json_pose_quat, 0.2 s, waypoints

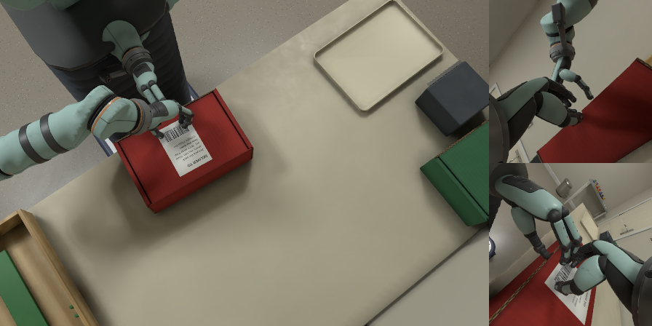R 390 -17 94, 14 -2 -99, 6 100 -1, 39, tips 12 13 104, 18 64 106, 3 65 105. L 351 -13 91, 86 -5 -50, -50 3 -87, 22, tips 13 -24 104, 18 -59 106, 4 -59 105. Base. Camera 747 -100 966, -23 18 -96, 59 80 1
{"right": {"position": [0.390, -0.017, 0.094], "rotation": [0.073, 0.030, 0.997, -0.005], "gripper": 0.039, "thumb": [0.012, 0.013, 0.104], "index": [0.018, 0.064, 0.106], "middle": [0.003, 0.065, 0.105]}, "left": {"position": [0.351, -0.013, 0.091], "rotation": [0.342, -0.595, 0.629, -0.365], "gripper": 0.022, "thumb": [0.013, -0.024, 0.104], "index": [0.018, -0.059, 0.106], "middle": [0.004, -0.059, 0.105]}, "base": [0.000, 0.000, 0.000]}

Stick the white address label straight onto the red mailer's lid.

{"right": {"position": [0.394, -0.030, 0.117], "rotation": [0.072, 0.032, 0.997, -0.006], "gripper": 0.040, "thumb": [0.013, 0.013, 0.104], "index": [0.018, 0.065, 0.106], "middle": [0.003, 0.066, 0.105]}, "left": {"position": [0.352, -0.011, 0.084], "rotation": [0.344, -0.595, 0.630, -0.363], "gripper": 0.056, "thumb": [0.014, 0.009, 0.103]}}
